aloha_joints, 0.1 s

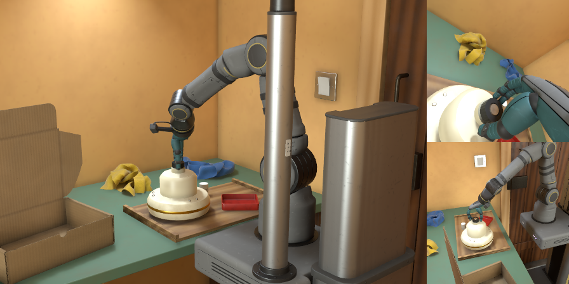R joints -11 6 -1 119 -45 37 77, 483 7 160, -1 0 -100, 82 -58 -1, 46, tips 13 10 105, 20 69 106, 5 69 106. Torso joints 559. Base. Camera -790 904 617, 75 -61 -25, -63 -78 0
[-0.186, 0.103, -0.017, 2.073, -0.781, 0.638, 1.352, 0.57, 0.013, 0.010, 0.105, 0.020, 0.069, 0.106, 0.005, 0.069, 0.106, 0.559, 0.000, 0.000, 0.000]

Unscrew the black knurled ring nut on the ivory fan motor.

[-0.277, 0.283, -0.019, 1.837, -0.735, 1.081, 1.851, 0.58, 0.013, 0.010, 0.105, 0.020, 0.069, 0.106, 0.005, 0.069, 0.106, 0.559, 0.000, 0.000, 0.000]
